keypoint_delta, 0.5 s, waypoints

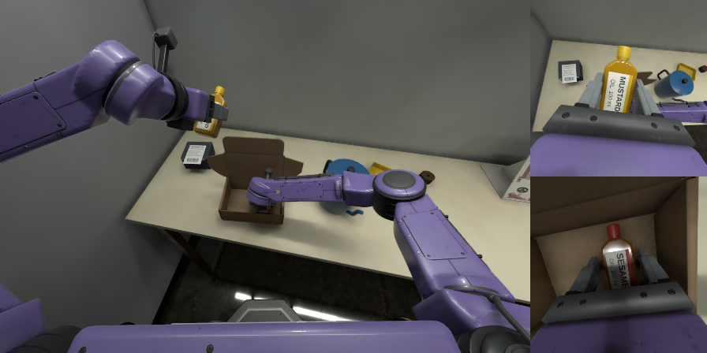R -4 678 397, 3 93 36, 100 0 -8, 70. L -122 256 386, 25 64 72, 94 0 -33, 53. Base. Camera 703, 0 79 61, 100 0 0

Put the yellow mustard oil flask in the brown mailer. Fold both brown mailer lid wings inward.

R500465500 L501535503491511494498512487 B500500500
